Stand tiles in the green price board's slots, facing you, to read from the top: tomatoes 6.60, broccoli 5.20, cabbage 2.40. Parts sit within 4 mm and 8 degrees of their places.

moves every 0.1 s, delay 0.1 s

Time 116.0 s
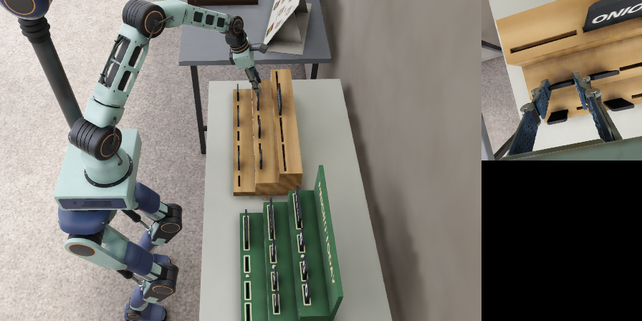C552 R512796571533594501502500400043e432687519

R500492500
R500482500
R500467499
R500457498
R500450492
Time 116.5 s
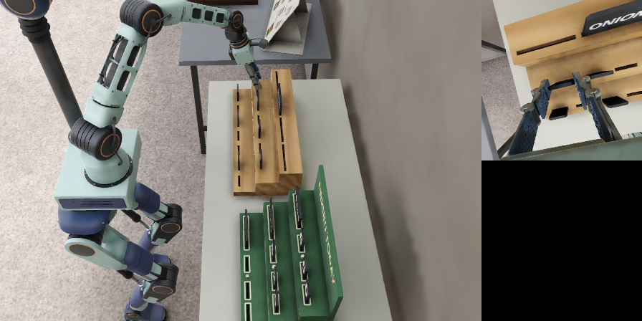C552 R512789571533594501502501400043e431684517

R499452483
R498458472
R497466461
R497480452
R497491448
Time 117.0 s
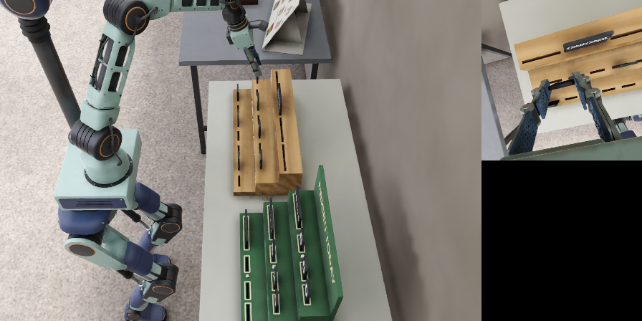C552 R511765559533594502502501400043e424672503

R497500446
R497504446
R497506446
R496506447
R496506447
